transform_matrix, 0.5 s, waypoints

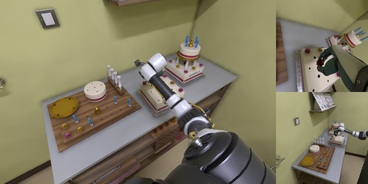R 485 -564 181, 0 0 -100, 60 -80 0, 19, tips 15 28 124, 24 63 126, 6 61 125, -10 43 56, -22 42 51. Base. Head -41 44. Camera 53 -60 717, 54 -47 -70, -66 -76 0
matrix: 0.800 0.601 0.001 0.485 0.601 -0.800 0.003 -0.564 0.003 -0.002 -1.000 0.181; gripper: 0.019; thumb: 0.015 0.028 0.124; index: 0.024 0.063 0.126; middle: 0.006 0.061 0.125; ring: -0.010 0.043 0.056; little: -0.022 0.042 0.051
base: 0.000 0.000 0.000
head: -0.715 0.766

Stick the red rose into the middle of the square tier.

matrix: 0.925 0.379 0.003 0.462 0.379 -0.925 -0.003 -0.634 0.001 0.004 -1.000 0.146; gripper: 0.004; thumb: 0.017 0.043 0.120; index: 0.022 0.055 0.123; middle: 0.005 0.054 0.122; little: -0.021 0.041 0.052
head: -0.714 0.766
